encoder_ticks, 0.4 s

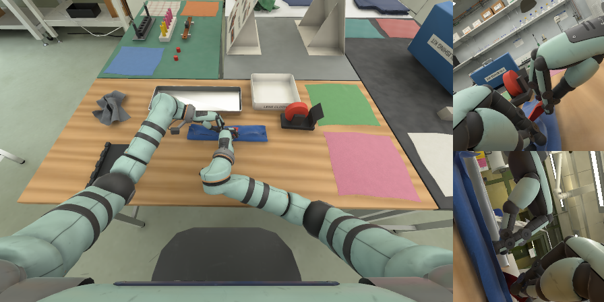R joints 34 8 -59 99 -17 -111 88, 484 -25 860, 60 -43 -68, 78 13 61, 0, tips 12 43 104, 19 39 104, 2 39 106. L joints 44 16 -15 68 115 -93 -27, 510 22 850, -23 -50 -83, -23 86 -45, 0, tips 11 -48 100, 18 -37 103, 2 -38 105. Torso joints 239. Base. Head 0 52. Camera 134 1 1348, 51 0 -86, 0 -100 0
2434,2143,1372,3178,1852,789,3050,0,12,43,104,19,39,104,2,39,106,2545,2225,1880,2827,3362,994,1739,0,11,-48,100,18,-37,103,2,-38,105,239,0,0,2048,2048,2635

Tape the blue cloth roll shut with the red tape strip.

2431,2139,1384,3183,1872,788,3032,0,15,60,95,16,28,98,4,32,102,2545,2224,1880,2826,3361,994,1738,0,15,-60,93,15,-25,97,5,-31,101,239,0,0,2048,2048,2634
